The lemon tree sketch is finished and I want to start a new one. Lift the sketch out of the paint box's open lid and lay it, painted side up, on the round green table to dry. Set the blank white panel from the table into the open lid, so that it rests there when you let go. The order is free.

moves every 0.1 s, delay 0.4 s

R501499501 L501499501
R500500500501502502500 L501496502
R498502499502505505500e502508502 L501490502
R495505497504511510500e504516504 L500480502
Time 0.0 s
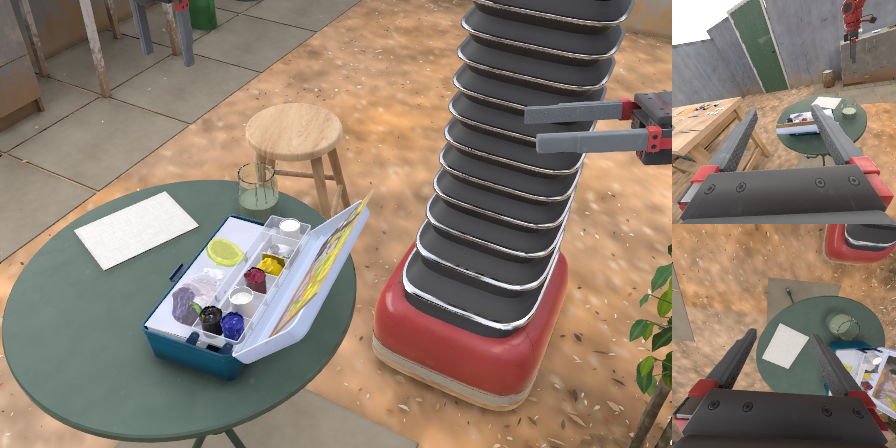C541 R432625500500600500587500450080e476563520 L552590387402513512515523596080e634580426

R493510496506518515500e507524502 L500469501e494490499
R492513492505524519500e511530498 L500462502e491490498
R494516487501527521500 L501459501e489491497
R497517483496529520500 L501464502e492491496
R499515481490530518500 L500472502
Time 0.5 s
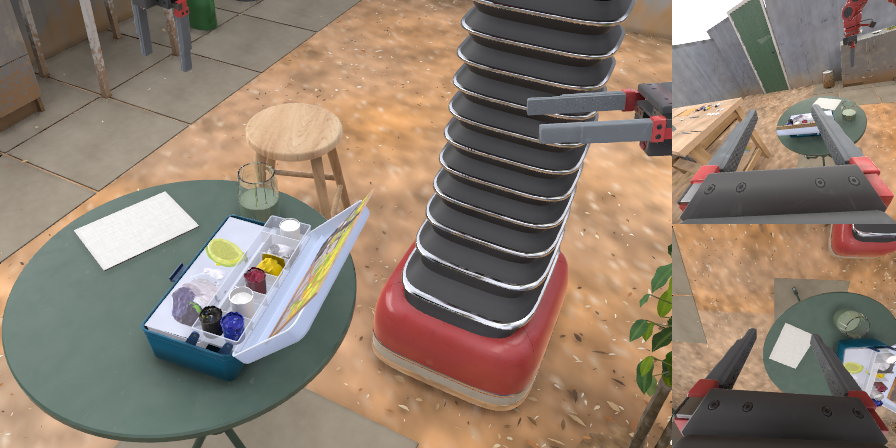C541 R430627500492600504582509443080e477565521 L552586387402514512515523596080e634578426

R501514480485531515500 L500483502
R501511481482531513500
R500511483480531510500
R497508484478531508500
R496507485477530505500
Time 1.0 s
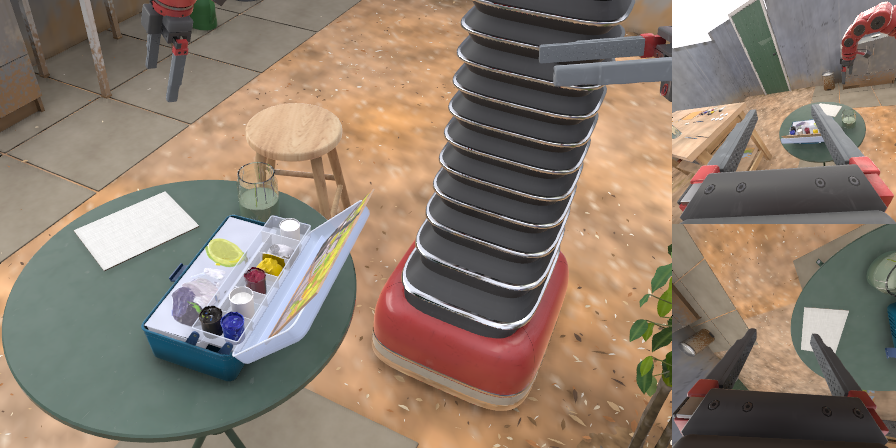C541 R428634492467594510546525415080e483577521 L552571387402514512515523596080e630574425

R494505487477530504500e502509503
R493505489477531502500e501508502
R491505491477531500500
R489504491477531499500
R487504492477531499500
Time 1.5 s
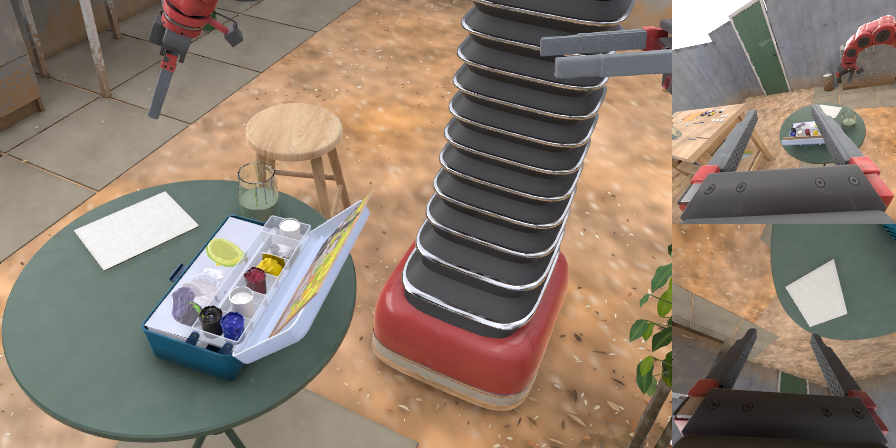C541 R427638485457590499498498400080e487585523 L552570387402513513515523596080e630573425

R487504493478531498500
R486504493478531497500
R485504493478531496500
R485505494479531495500
R485505494479531494500
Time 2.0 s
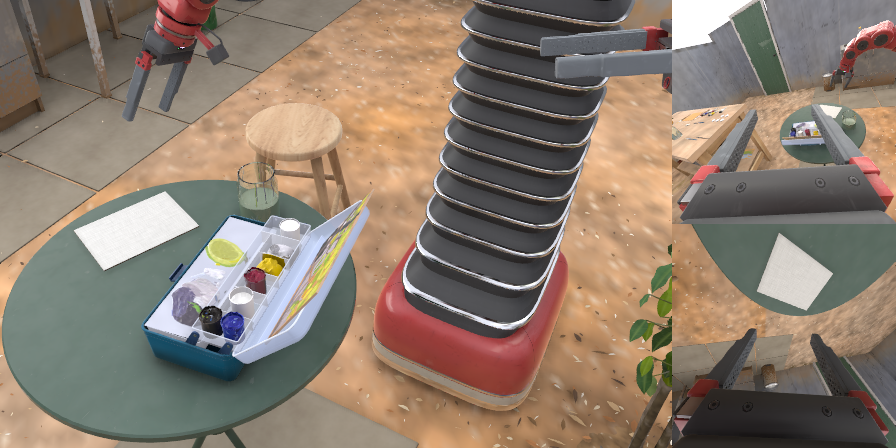C541 R422641480455589490453467418080e487589523 L552570387402513512515523596080e630573425

R485505493479531494500
R486507492479531493500
R486508491479531492500
R486506488479530491500
R489507485479530490500
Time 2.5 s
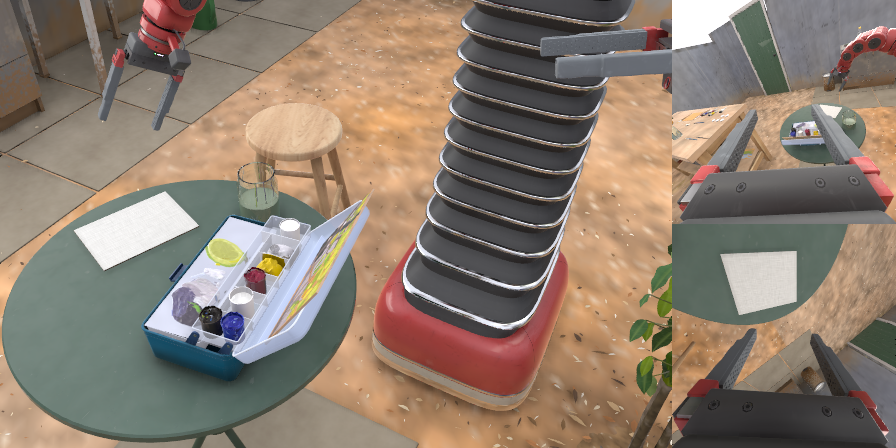C541 R415643477455588482420452464080e485591521 L552570387402513512515523596080e630573425

R493507481479529488500
R496505474478528486500
R500504469478525485500
R502504468478524485500
R502501470481520487500
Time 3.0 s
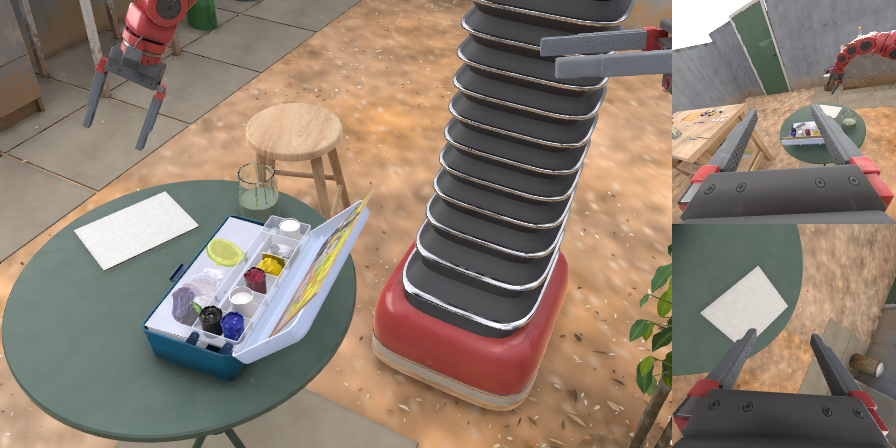C541 R409647473457587476410459514080e481590516 L552570387402513512515523596080e630573425

R502502479486515490500
R501500487492509494500
hold
hold
hold
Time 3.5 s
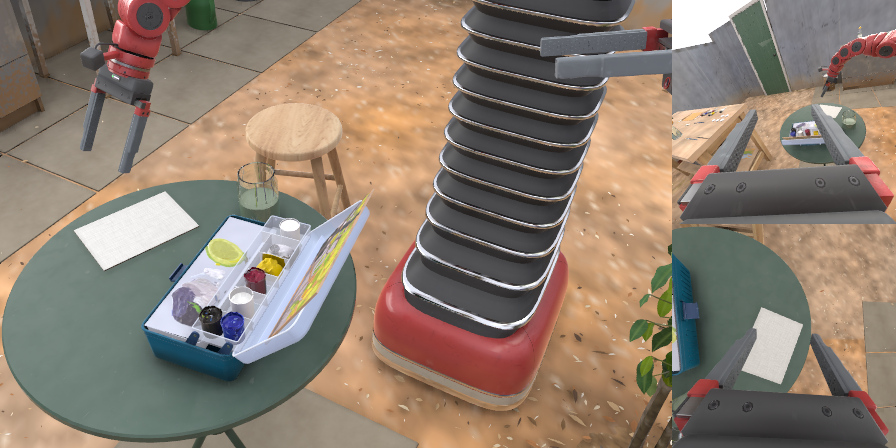C541 R409650459465586463418491557080e477587509 L552570387402513512515523596080e630573425

hold
hold
R501498501
R501497501499500500500 L501497502
hold
R501498501
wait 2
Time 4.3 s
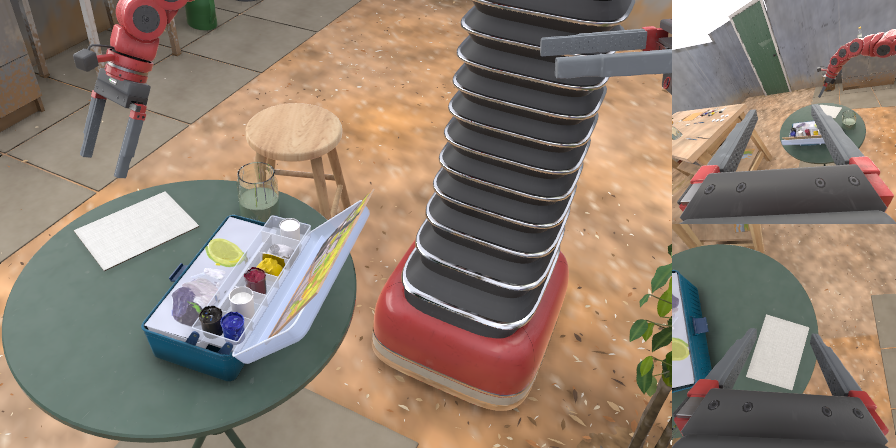C541 R409650456466585460423500564080e476586508 L552570387402513512515523596080e630573425

hold
R500503501e499500496 L501503501e501504499
R500510501e499507497 L501510501e501511499
R501518501e499515497 L501518501e500519499
R500524501e499520497 L500525501e500524499
R501526501e499522497 L500527502e500525499
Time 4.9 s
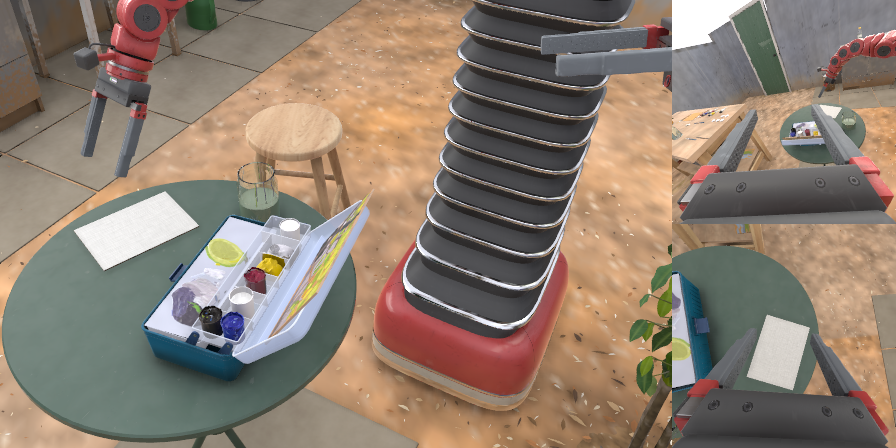C541 R409650456466585459423500564080e476586508 L552570387402513512515523596080e630573425

R501524501e499521497 L500524502e501523499
R501522502e499521498 L501522502e501521499
R501519501e499520498 L501519502e502520499
R500519501e499520498 L501520501e501521498
R500519501e499520497 L500519501e501520498
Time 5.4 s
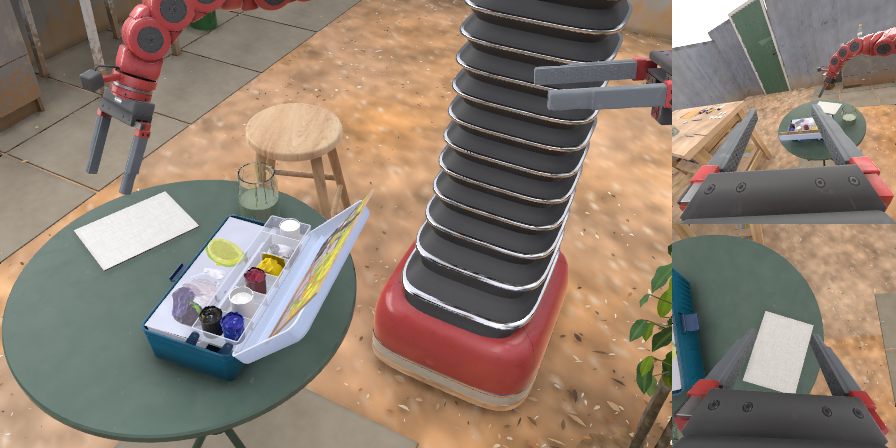C541 R409660456466585459423500564080e476593508 L552579387402513512515523596080e630581425

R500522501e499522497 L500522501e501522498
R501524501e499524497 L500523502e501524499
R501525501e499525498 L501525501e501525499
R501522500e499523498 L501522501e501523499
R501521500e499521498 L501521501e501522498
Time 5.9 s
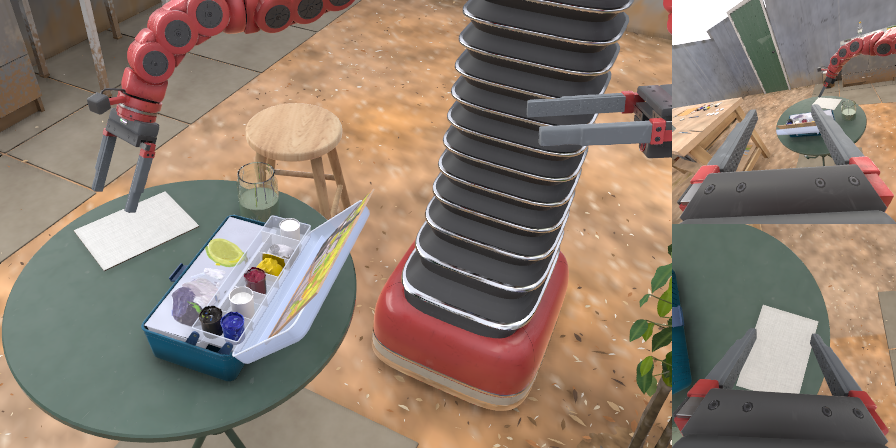C541 R409669456466585459423500564080e476603508 L552589387402513512515523596080e630591425

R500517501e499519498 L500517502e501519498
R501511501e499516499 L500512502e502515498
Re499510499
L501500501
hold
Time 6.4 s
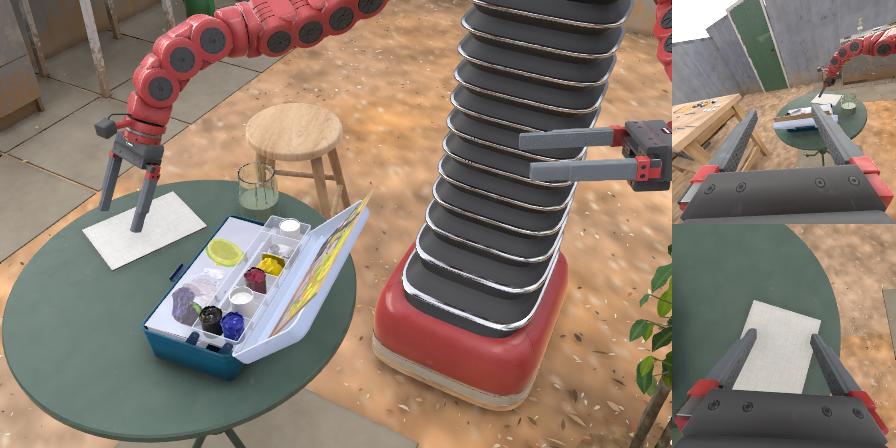C541 R409679456466585459423500564080e476613508 L552599387402513512515523596080e630602425

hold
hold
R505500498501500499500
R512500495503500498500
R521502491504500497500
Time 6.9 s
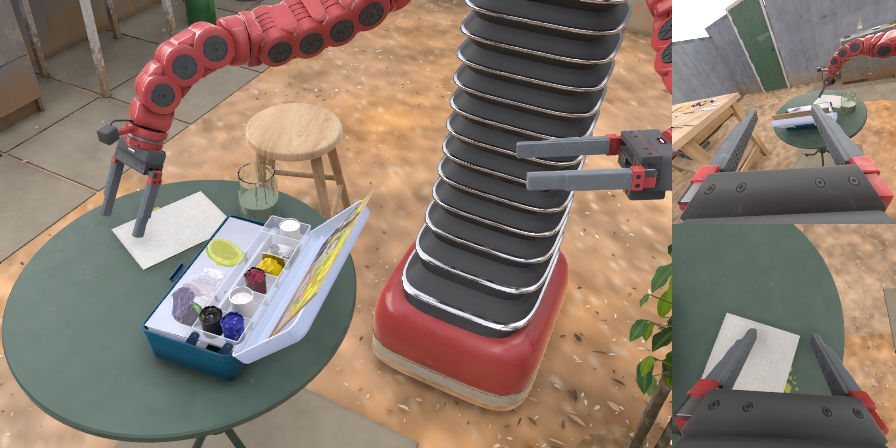C541 R409682456466585459423500564080e476618508 L552602387402513513515523596080e630605425

R526504489505501496500
R523509491504501497500
R517511493503500497500
R508511497
R504508499501500499500
hold
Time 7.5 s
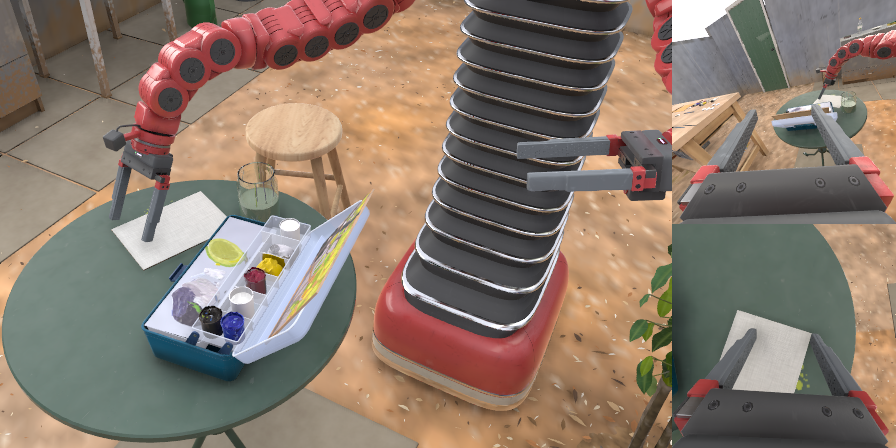C541 R415683453469587463423500564080e479619505 L552602387402513512515523596080e630605425

R501504501
hold
hold
R498504506500498500500
R496504513500497500500
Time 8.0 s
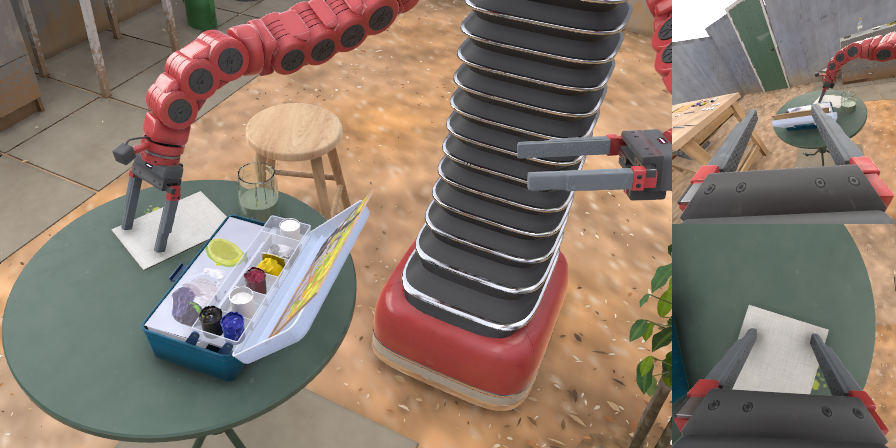C541 R419686451470589465424500564080e480619503 L552602387402513512515523596080e630605425

R492504527501494499500
R490505539501492499500
R494505547501489499500
R502505550501488500500
R513505547501488499500
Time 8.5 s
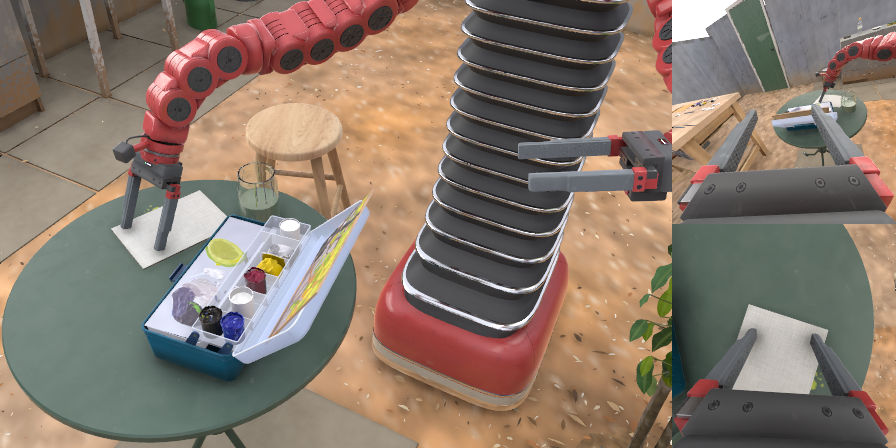C541 R418686453471589464422500563080e480620504 L553602387402513512515523596080e630605425

R521504540502489499500
R522504529502491499500
R519504519502493499500
R511504511
hold
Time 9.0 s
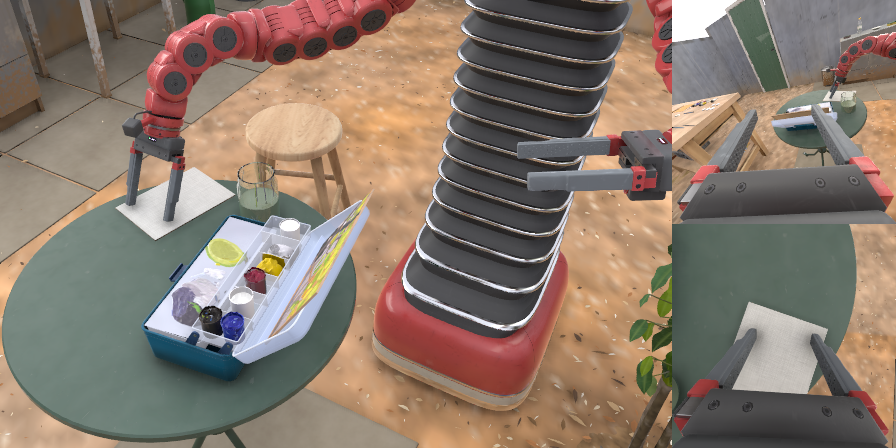C541 R418686470476589461414500551080e477624521 L552602387402513513515523596080e630605425

hold
hold
R507504504501498500500
R515504505501497500500
R526505507501494499500
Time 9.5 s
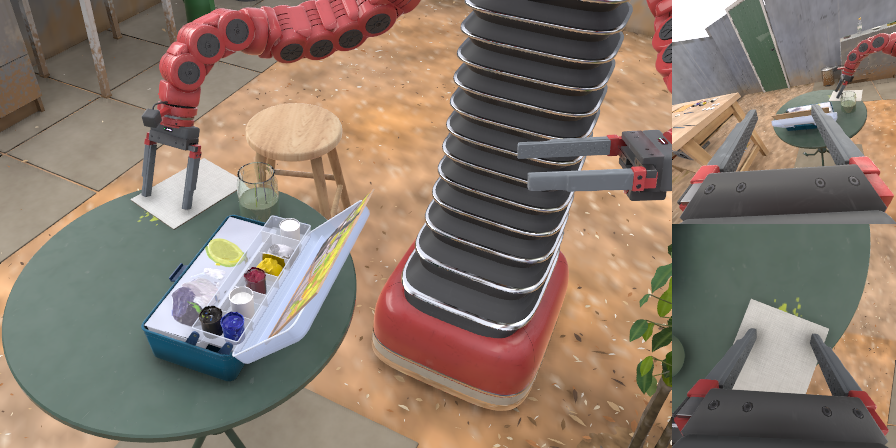C541 R424686477480589459410500543080e481627530 L552602387402513513515523596080e630605425

R532505508501493499500
R534504508501492499500
R531504507501493499500
R523504505501494499500
R516504504
R509504502501497500500
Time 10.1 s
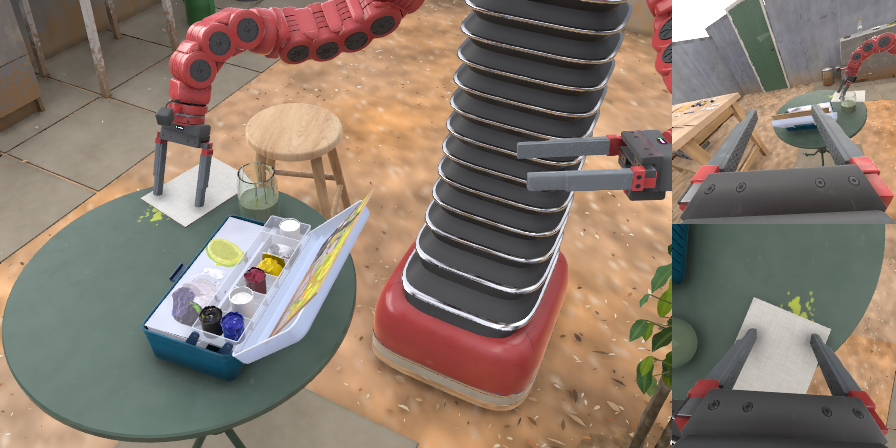C541 R431686479483589459408500538080e484630534 L552602387402513513515523596080e630605425

hold
hold
hold
R501499501
R500493500500500501500
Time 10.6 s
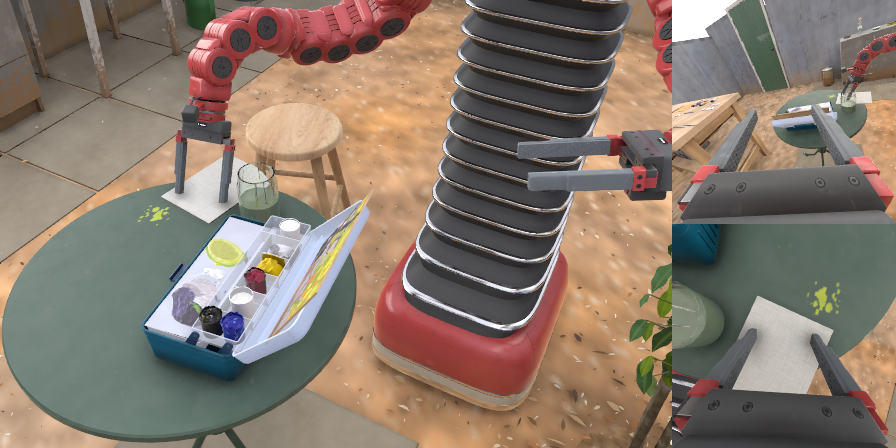C541 R440686481486589458405500532080e489633538 L552602387402513513515523596080e630605425

R497482495497499503500
R493470488493498507500
R490461481488497511500
R490457476485496514496
R497457472483496516500
R508459470483496516491
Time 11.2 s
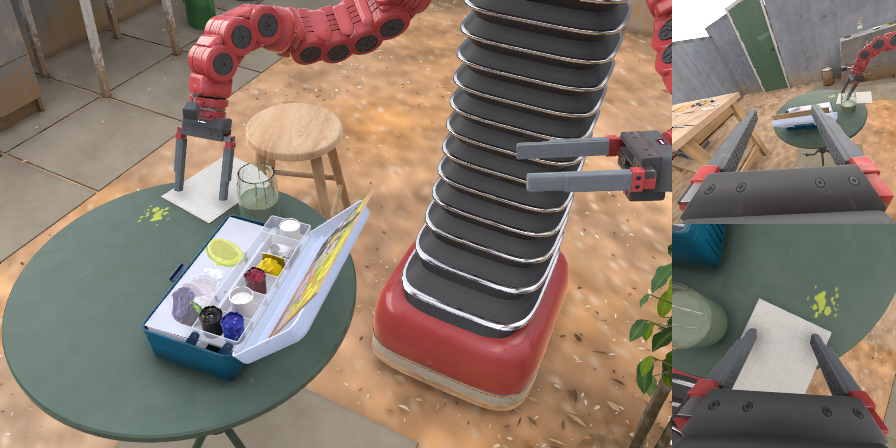C541 R440683480485589456405498530080e489632539 L552602387402513513515523596080e630605425

R522462468483496516500e529513507
R532464466483496516495
R539464465482495517500
R541466465482495516494
R541464465482495517500e538517501
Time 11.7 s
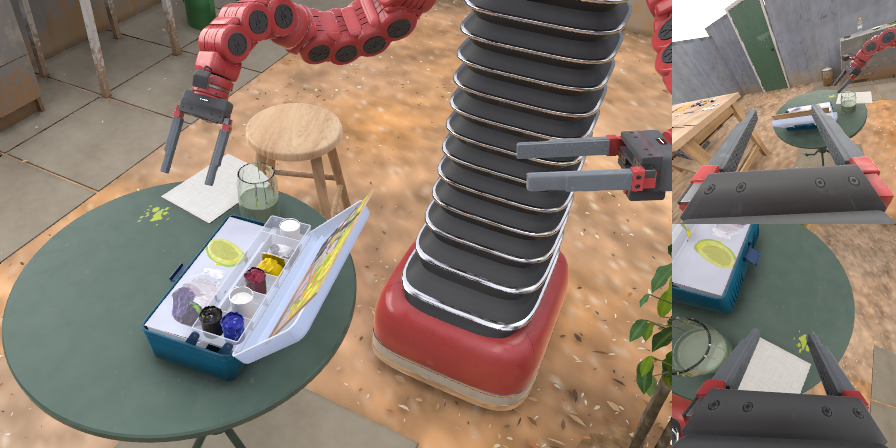C541 R438665468470572437405484527071e494633541 L552602387402513513515523596080e630605425

R541465466482495516495e535515500
R544467467483495516500e535514499
R547469469484495515497e535514497
R553476474486496512500e540514496
R559480478488496510496e545514495
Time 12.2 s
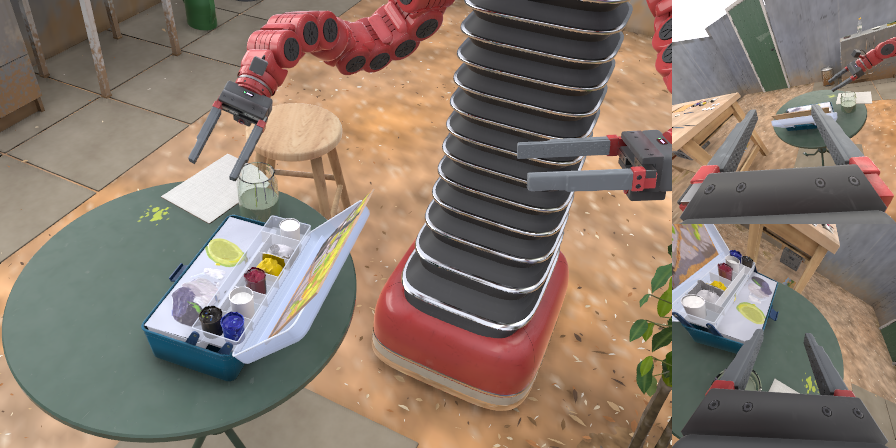C541 R453651454461548421409469527060e510640542 L552602387402513513515523596080e630605425

R565484482490496508500e551514494
R568487484492496508497e555512494
R568491486493497507500e557510495
R566494486493497507497
R562501486493497506500
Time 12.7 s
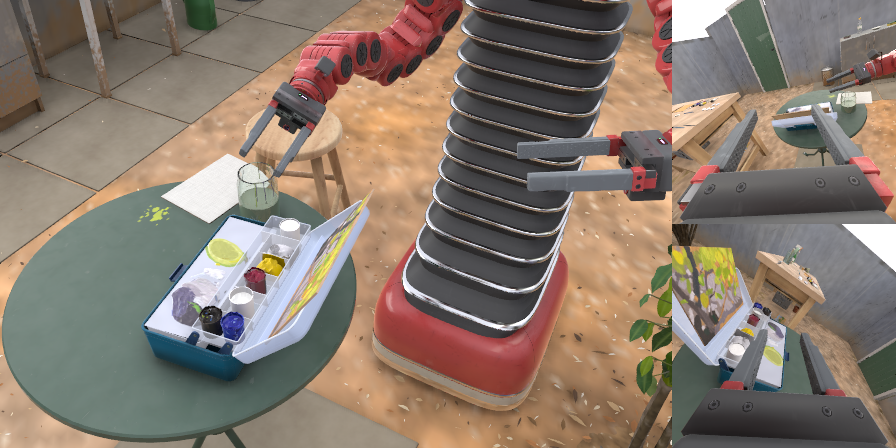C541 R477638440459519411415456530048e527646540 L552602387402513513515523596080e630605425

R555509486494497505500
R543513488495497504500
R529513491496498503500
R515508496
R506503499499499501497
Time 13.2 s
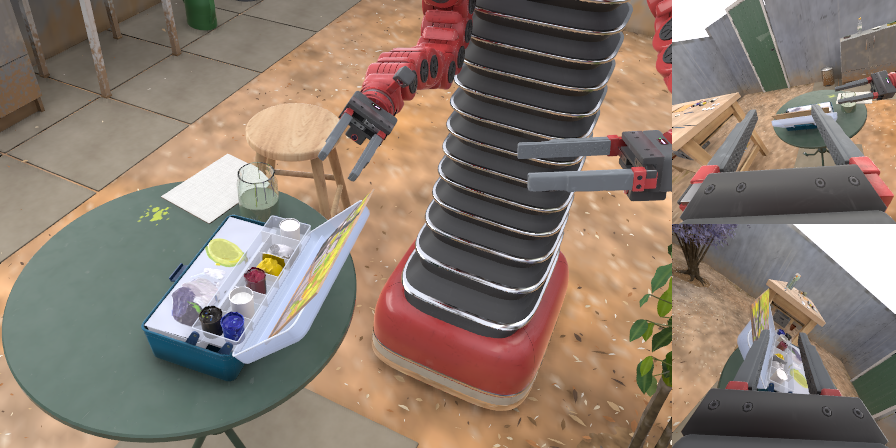C541 R506636434461505408419451532042e552650538 L552602387402513513515523596080e630605425

R502500501500499500497
hold
hold
hold
R499499501
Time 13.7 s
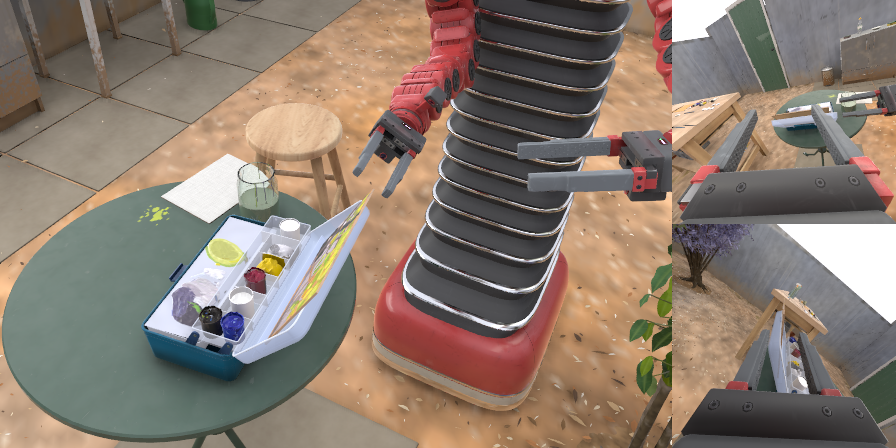C541 R516640430463500407420449532042e562651538 L552602387402513513515523596080e630605425

hold
hold
R500499501
hold
hold
hold
R499499501
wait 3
R498499496
R495499491
R492499482
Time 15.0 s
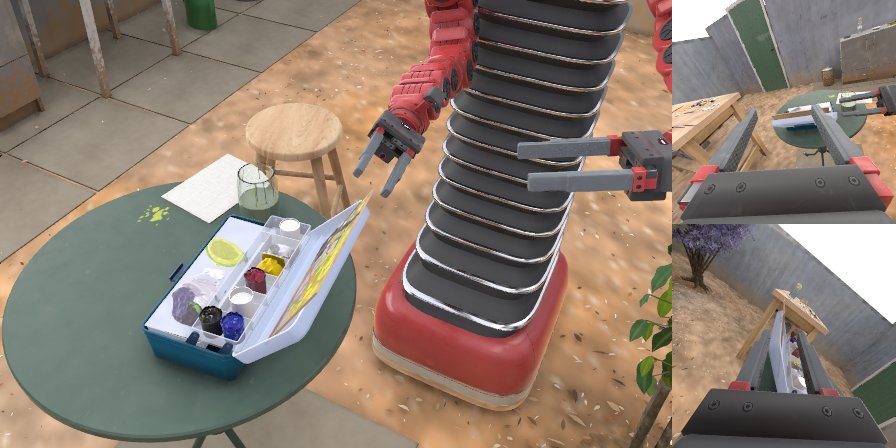C541 R516640430463501407420449531039e561651538 L552602387402513512515523596080e630605425

R490499475499500500494
R489499473
R489499476500500500491
R492499482
R495499489
hold
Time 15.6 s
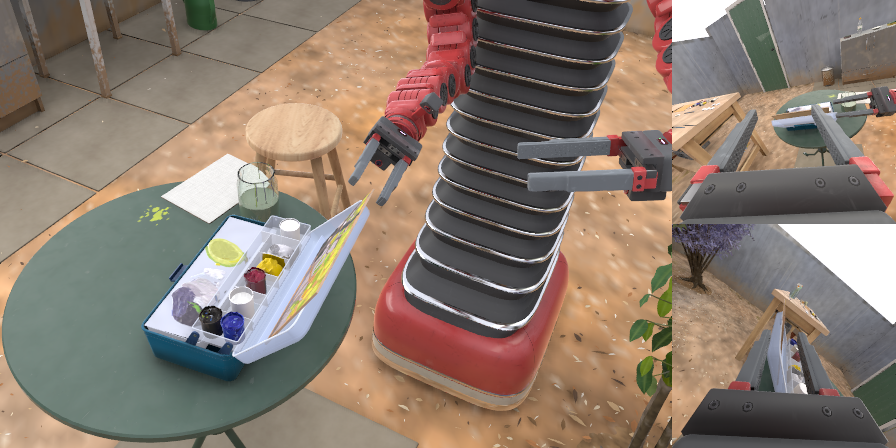C541 R513641424463500407420449532039e559652532 L552602387402513512515523596080e630605425

hold
hold
R500498501500500500470
hold
hold
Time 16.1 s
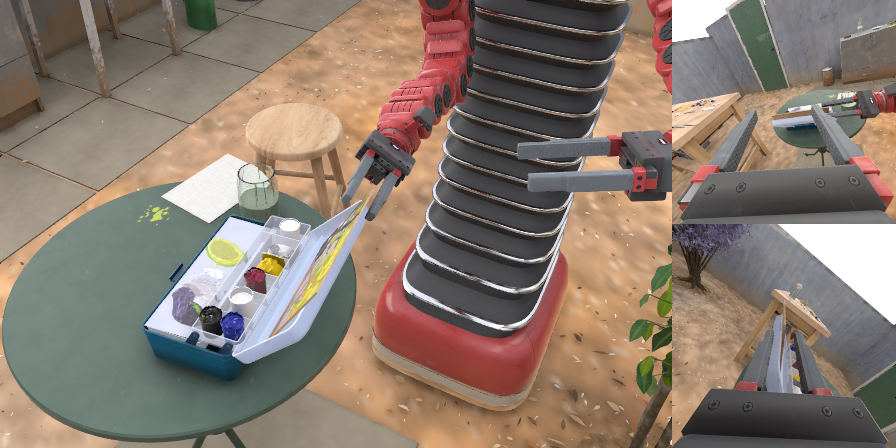C541 R510641416463500407420449532030e556652524 L552602387402513512515523596080e630605425

hold
hold
hold
hold
hold
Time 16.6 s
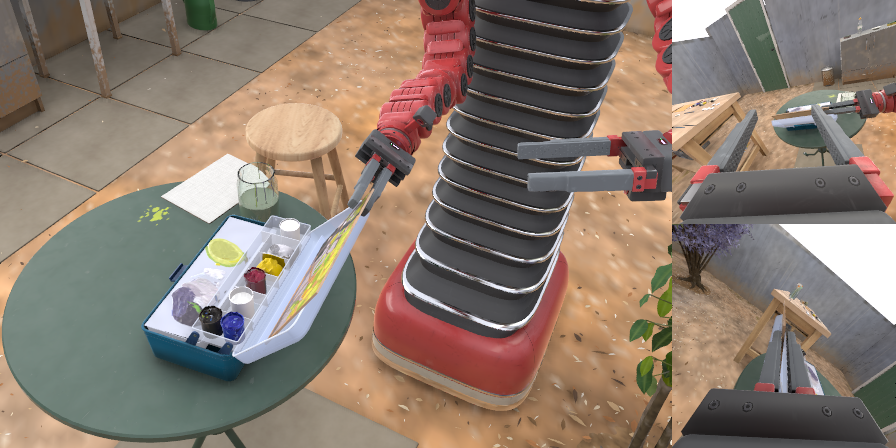C541 R510641416463501407420449531003e556652524 L552602387402513513515523596080e630605425

R501496501
R502492500
R503483500500500501500
R500475500501499503500e494493495
R491469502502498506500
R479468503504496508500
R464475503506495510500
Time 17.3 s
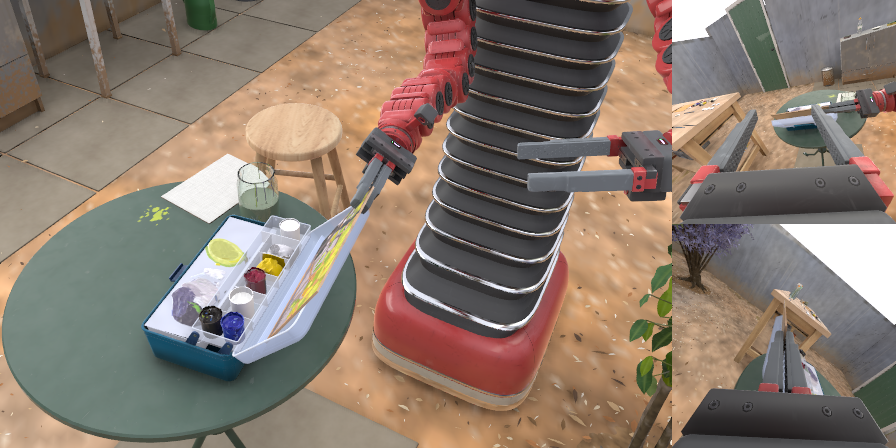C541 R510640416463501407420449531002e557651524 L552602387402513513515523596080e630605425

R452483503509494511500
R443494504511494512500
R439498504513494513500
R436499505513494513500
R436499505513494513500e426455512
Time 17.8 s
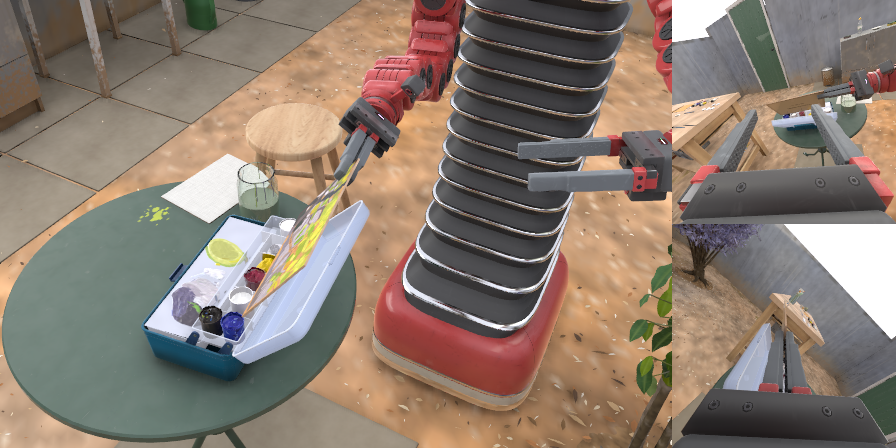C541 R503627416468503405424439524002e545648522 L552602387402513512515523596080e630605425

R436498506512495512500
R437499508511495513500
R441504513509494514500
R447512520507493516500
R455521526504492518500
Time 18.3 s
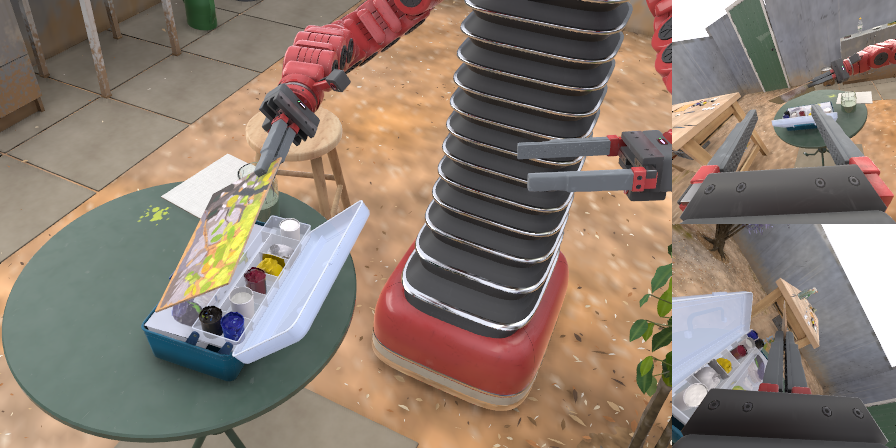C541 R475627417476517404437423502002e506634529 L552602387402513512515523596080e630605425

R460529530503491519500
R461532533503490520500
R462533534503490520500
R461533535502490520500
R462533534503491519500
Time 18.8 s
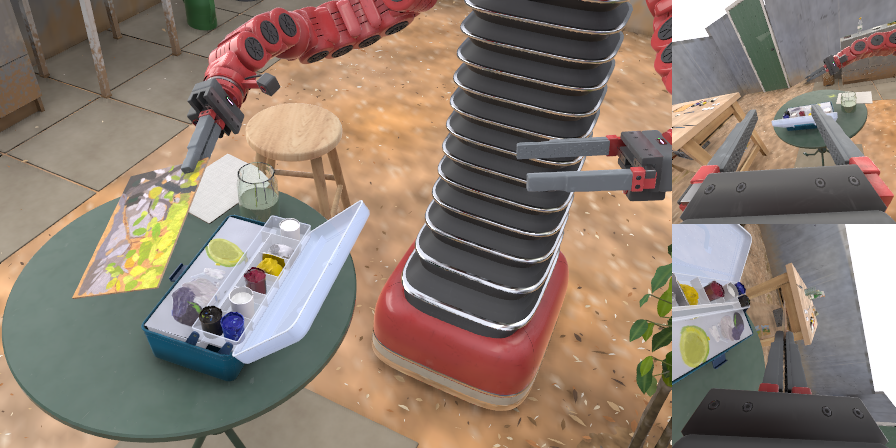C541 R450632425481523405457411487002e492628530 L552602387402513512515523596080e630605425

R467535529504492517500
R474536523505494514500
R484532513505496509500
R493526507505498505500
R498513502
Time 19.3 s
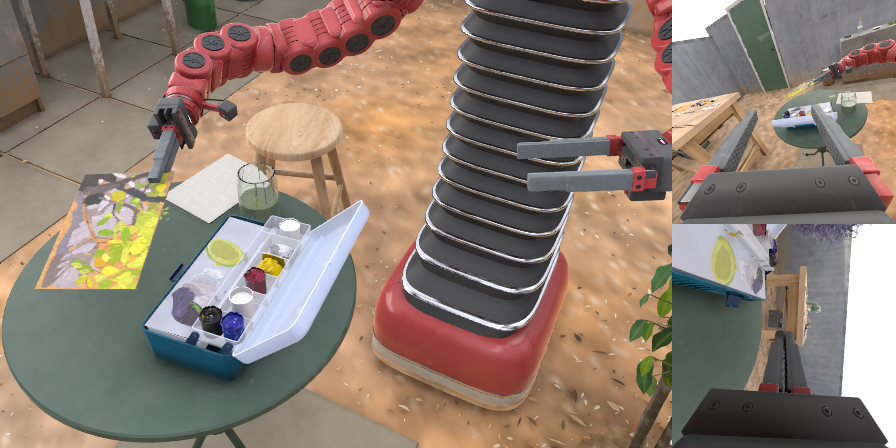C541 R432648440489522403487403480002e484634532 L552602387402513512515523596080e630605425

R500506501502500501500
hold
hold
hold
hold
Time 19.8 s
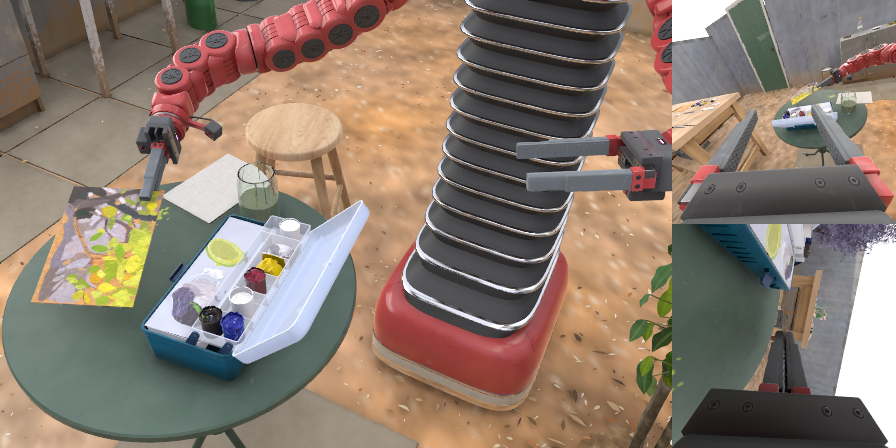C541 R427660445492527404498404474002e477632531 L552602387402513512515523596080e630605425

R501497500
hold
hold
R501498501500500500500
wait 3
R500504500
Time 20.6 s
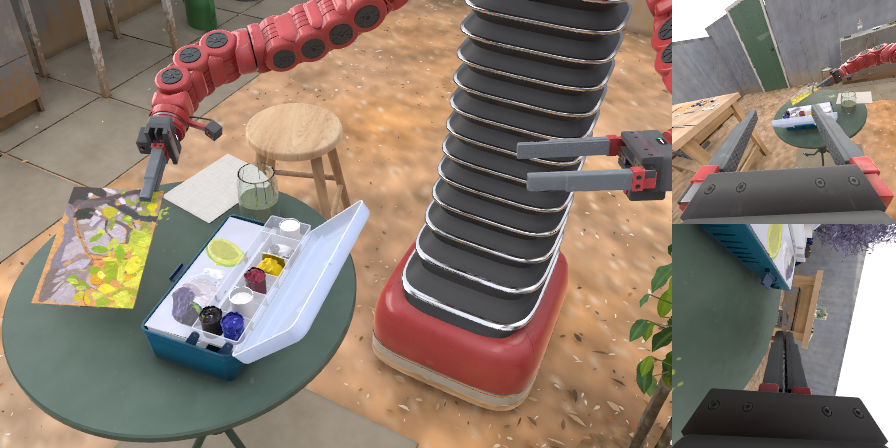C541 R427660445492527404498404473002e477632531 L552602387402513512515523596080e630605425

R500510500
R500521501
R500528501
R500531502500501500500
R500525501
R501517501
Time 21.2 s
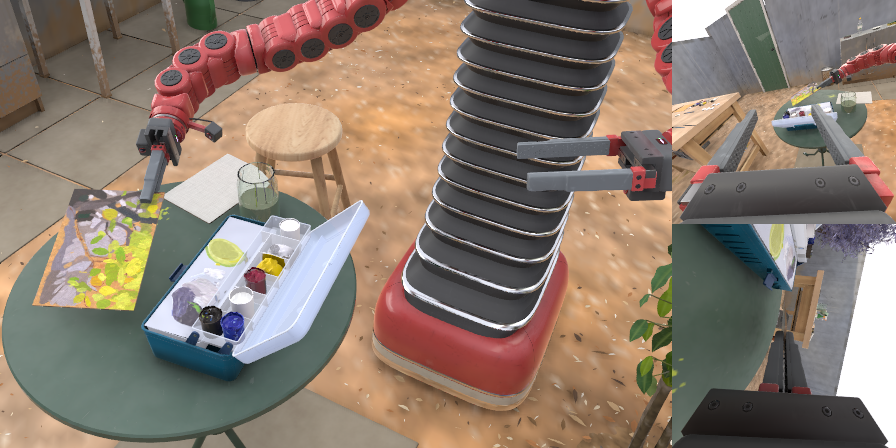C541 R427661445492527404498404473002e477632530 L552602387402513512515523596080e630605425

R502510501501500500514
R502503500
hold
hold
hold
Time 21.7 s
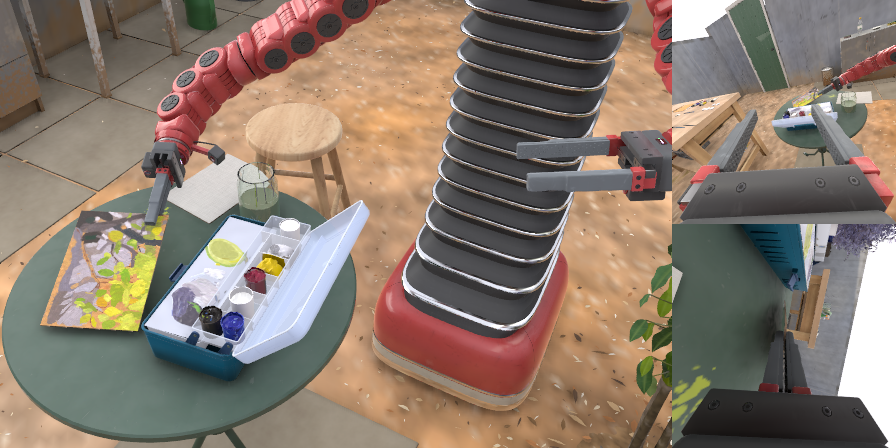C541 R426673445491527404498404473002e474632528 L552602387402513512515523596080e630605425

hold
R500500501503500500500
R500502502506500500509
R501505503512500499500
R502508503516500498515
R501510503520500498500
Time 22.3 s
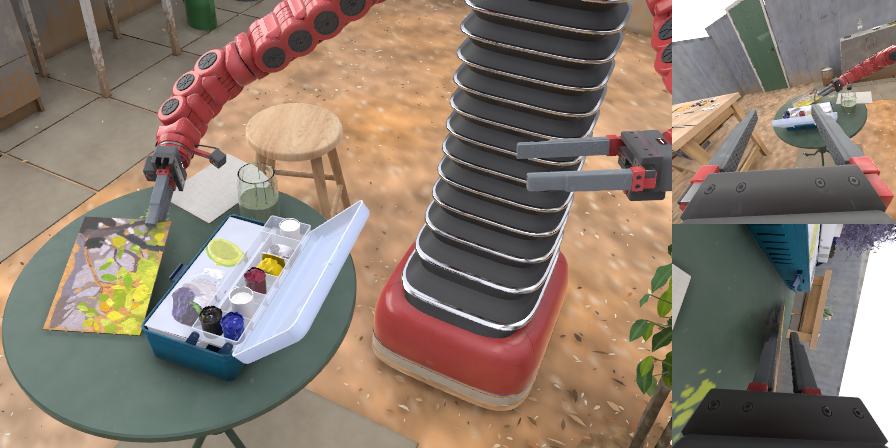C541 R427675445491528404498404472016e473631527 L552602387402513512515523596080e630605425

R501512503522500498504
R500510502521500499500e499476475
R501510504519500499500
R501507506514500499500
R501503509509500499500
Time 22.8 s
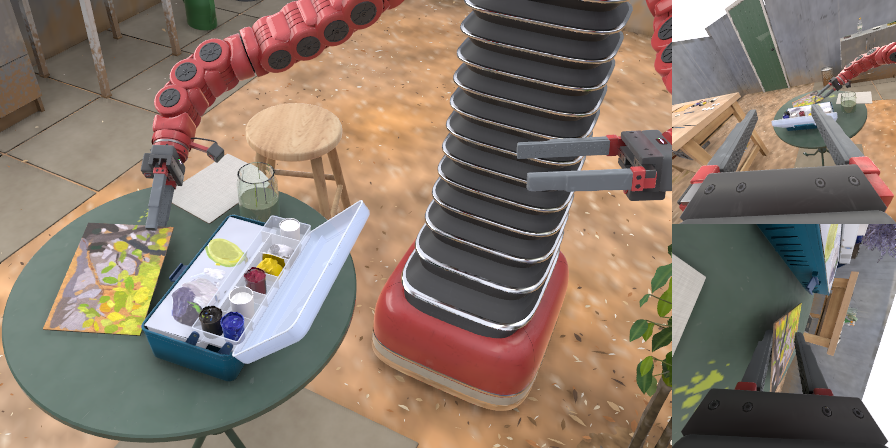C541 R427678446492548413496412452035e475630525 L552602387402513513515523596080e630605425

R501500512
R502497514
R503493517500501500500
R505488521499502501500
R511487527496503502500
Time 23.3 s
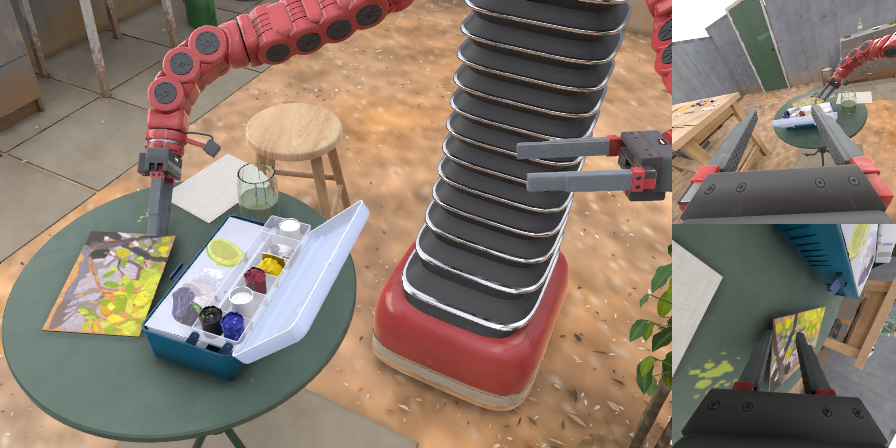C541 R426682448493567426494425434035e475622518 L552602387402513513515523596080e630605425

R518486530494504503500
R527490534491506503500
R535492536488508504500
R542495538486509504500
R546496540484510505500
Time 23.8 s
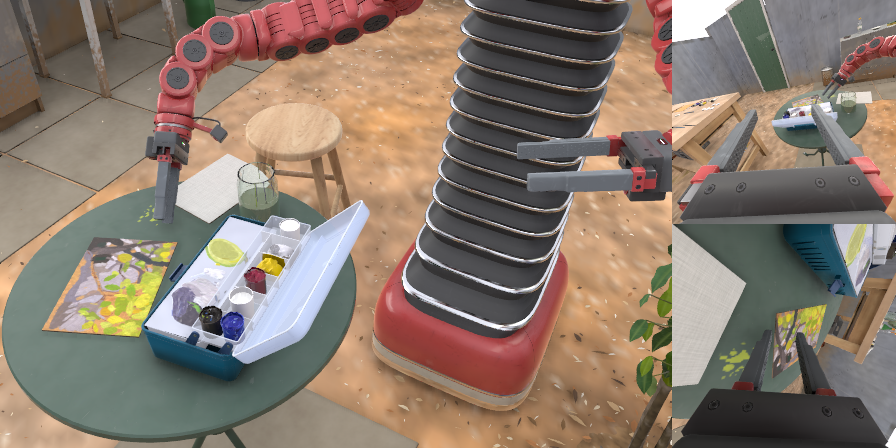C541 R428679455491566426494425434035e479625528 L552602387402513513515523596080e630605425

R547496543484510505500
R547496545483511505500
R546495546483511506500
R545495546483512506500
R543497545484512506500e590528513
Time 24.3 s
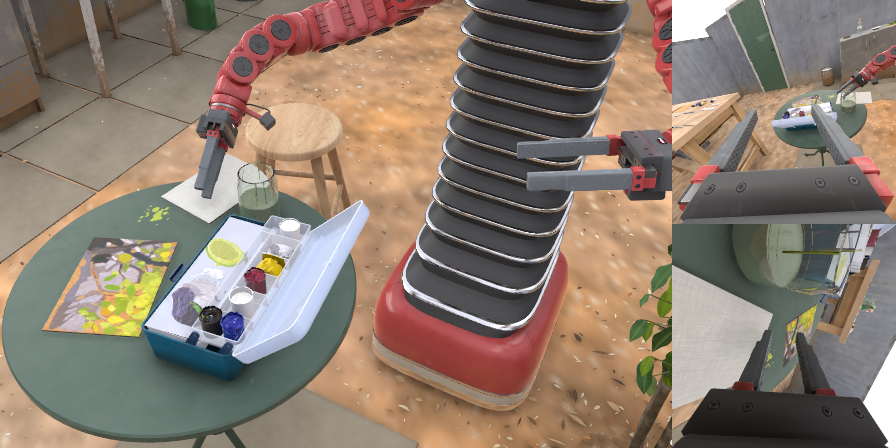C541 R445676473476551418492414449035e498636558 L552602387402513513515523596080e630605425

R539499543483512506500e588528497
R532505540483512507500
R524511535483512507500
R517518528484512507500
R510523519486510506500
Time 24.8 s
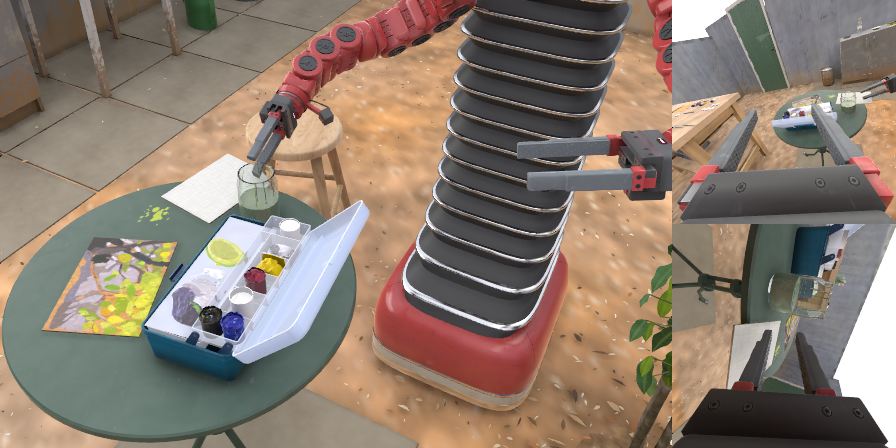C541 R466675492458529414492405471035e534647576 L552602387402513513515523596080e630605425

R504524512489508505500
R500520505493505503500
R499514502
R500507500
hold
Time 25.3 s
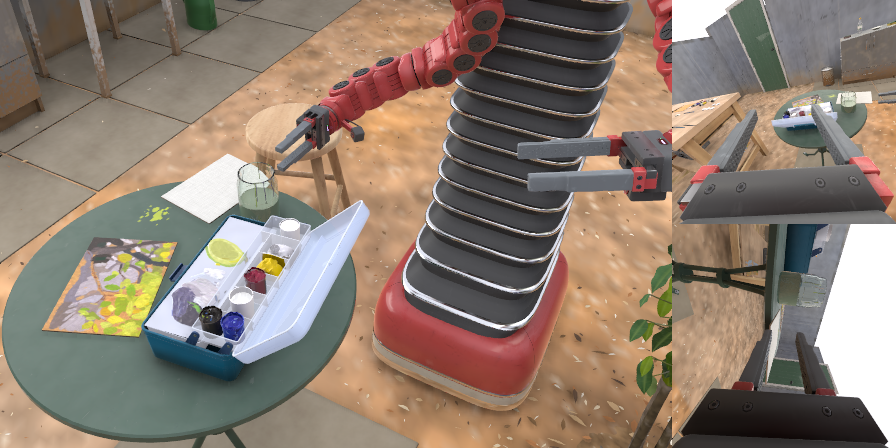C541 R476682505441505419499400495035e561659564 L552602387402513512515523596080e630605425

hold
R500500501
hold
hold
hold
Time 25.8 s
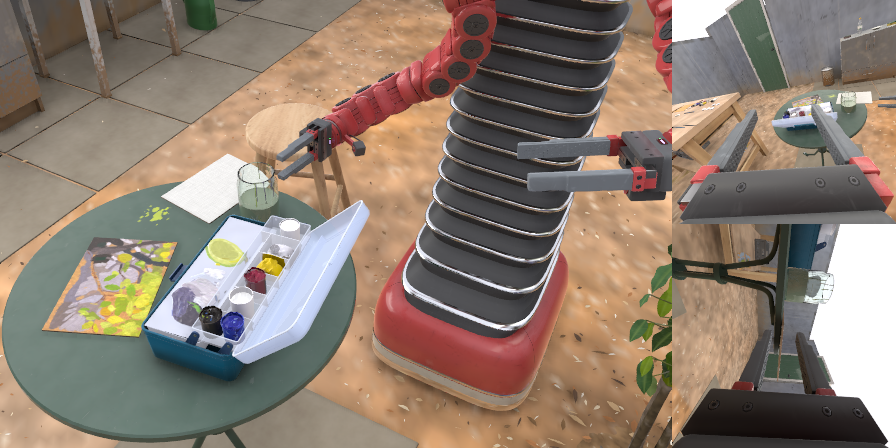C541 R476687505439500421501400500035e561663559 L552602387402513512515523596080e630605425

R500500501
hold
hold
R500500501
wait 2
R497499498
R494499493
R489499486
R485499482500500500496
R484499481
R486499483500500500493
